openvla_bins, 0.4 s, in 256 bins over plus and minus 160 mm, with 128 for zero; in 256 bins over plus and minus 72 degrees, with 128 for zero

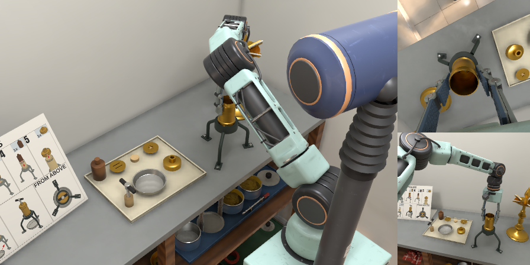R 95 -90 1605, -3 77 63, -82 34 -46, 57. Base. Camera 1145, 2 -77 -64

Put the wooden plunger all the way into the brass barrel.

128 123 124 128 128 128 122 128 128 128
